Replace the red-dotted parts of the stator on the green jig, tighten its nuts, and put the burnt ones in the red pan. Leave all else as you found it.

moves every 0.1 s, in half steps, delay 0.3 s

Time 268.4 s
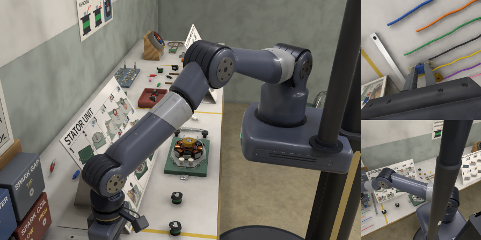C527 R464660399500600500473500404019e518559450

R519406546500526498500
R522416559500526498500
R526426570502528500500
R531436582502528500500
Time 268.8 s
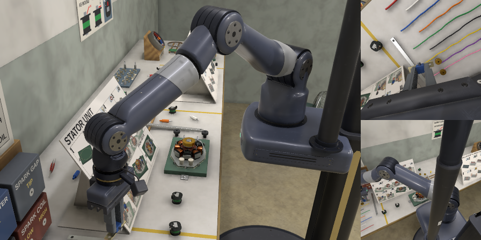C527 R467639405500600499456499410019e522539457

R534448587500528498500
R534458593500528498500
R535468598500524498500
R537476600500524500500
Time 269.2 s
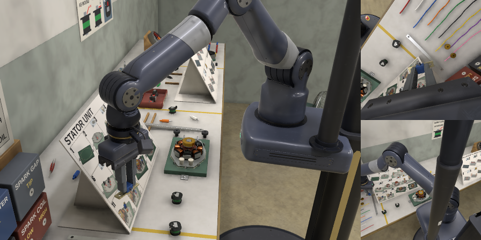C527 R473625422500600500438500422019e529521468

R537482600500524500500
R537488598502522499500
R537492600502520499500
R538496602502520500500
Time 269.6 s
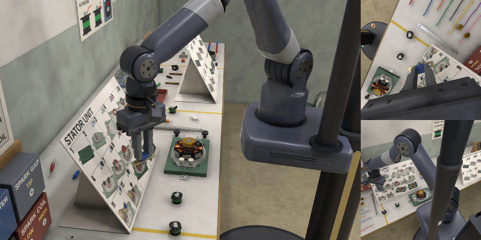C527 R481619444500600499424499435019e537508482

R538498602500520500500
R536500602500520500500
R536500602500522500500
R537502600502522500500
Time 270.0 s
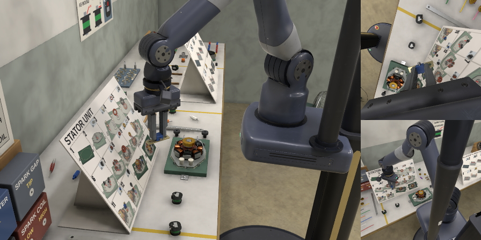C527 R489618465500600499415500447019e544501493

R536506602502520500500
R536510602502520500500
R535514599502522500500
R535520599500524498500
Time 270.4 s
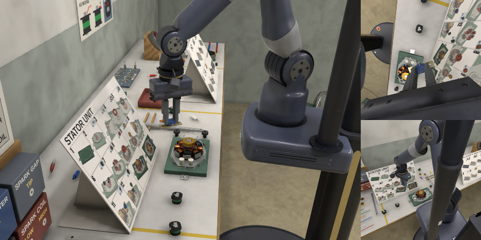C527 R498619490500600499407499463019e551497503

R535526599500526498500
R534536595502526500500
R532546593502526500500
R529560583502528500500
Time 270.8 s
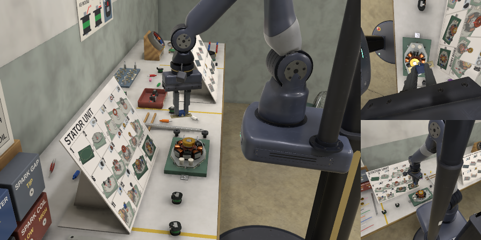C527 R504623509500600499402500479019e554496510

R525574572502528500500
R517586554502526499500
R512590536502524499500
R504574517502516500500
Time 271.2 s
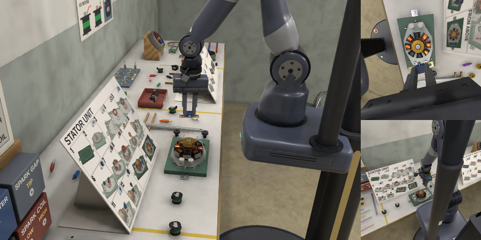C527 R511636526500600499400500499019e545500519

R502554507500508500500
R502526500500504500500
hold
hold
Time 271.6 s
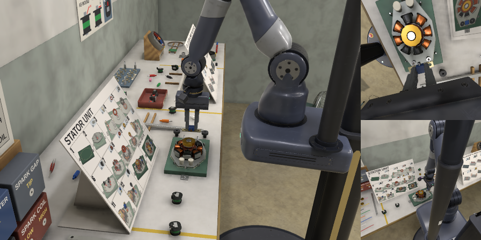C527 R513652531501600500401501512019e529510527

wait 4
R500500500
hold
hold
hold
R500502500
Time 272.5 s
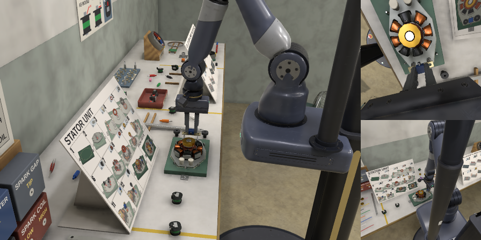C527 R513653531500600500401500512019e527511527

R500506498
R500510498500498502500
R500510500
R502510500
R502510500
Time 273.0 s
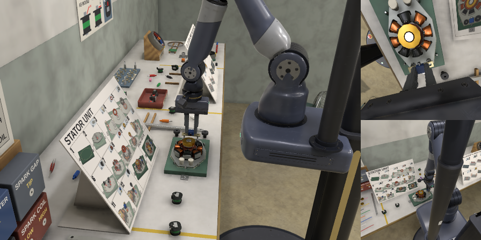C527 R512655531500600500401500512019e526512527

R502510500
R500512500
R500512500
R500510502
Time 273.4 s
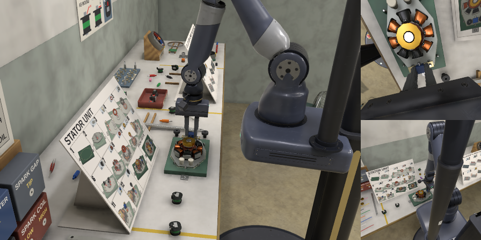C527 R512657531500600500401500511019e524514528

R502500500
hold
hold
hold
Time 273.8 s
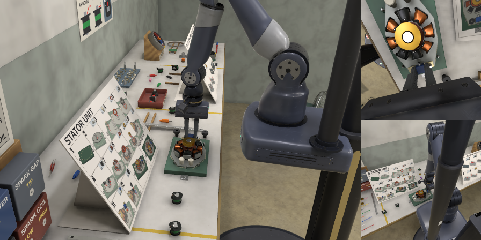C527 R512658531500600500401500512019e523515528

hold
hold
R500500500500500500515
R500500500500500500503
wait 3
